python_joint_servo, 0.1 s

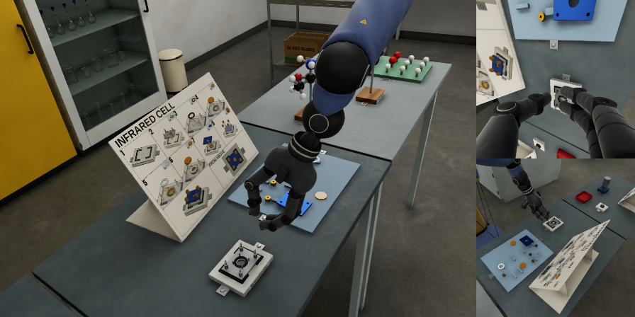R joints 110 9 -113 103 -55 -11 9, 798 183 103, 42 23 -88, -91 14 -39, 14, tips 0 -19 177, 15 17 178, -15 17 178. Torso joints 621. Camera 491 718 684, 46 -69 -57, -86 -49 -10
arm.servo_j([1.925, 0.162, -1.968, 1.802, -0.955, -0.190, 0.153])
arm.gripper.move(0.014)
arm.move_thumb(0.000, -0.019, 0.177)
arm.move_index(0.015, 0.017, 0.178)
arm.move_middle(-0.015, 0.017, 0.178)
torso.move(0.621)

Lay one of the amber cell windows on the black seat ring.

arm.servo_j([1.952, 0.276, -2.015, 2.002, -0.889, -0.431, 0.181])
